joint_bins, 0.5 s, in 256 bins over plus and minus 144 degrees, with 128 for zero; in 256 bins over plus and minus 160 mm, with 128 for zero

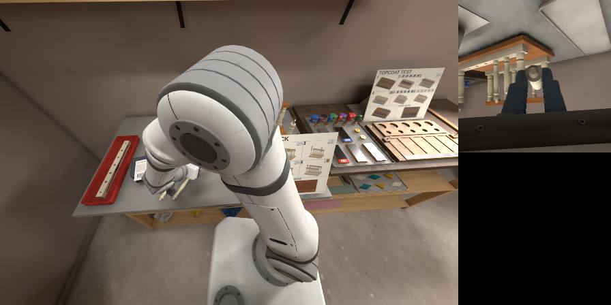R joints -70 21 128 -68 58 -36, 360 314 173, 74 -28 -61, 35 94 0, 16. Torso joints 482. Base. Camera -1 156 706, 62 5 -79, 8 -100 0

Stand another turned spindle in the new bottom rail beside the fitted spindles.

150 120 120 155 123 99 0 128 128 128 128
